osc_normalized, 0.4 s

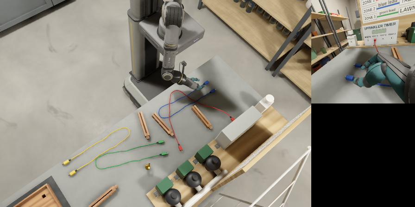R 406 -58 45, 8 81 -58, 100 -10 0, 18, tips 13 18 105, 12 62 105, 5 36 62. Base. Camera 810 -771 1350, -32 30 -90, 63 78 4

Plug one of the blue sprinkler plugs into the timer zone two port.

[0.008, 0.057, -0.042, 0.001, -0.001, 0.019, 0.55, 0.000, 0.000, 0.000, 0.000, 0.000, 0.000, 0.000, 0.000, 0.000, 0.000, 0.000, 0.000]
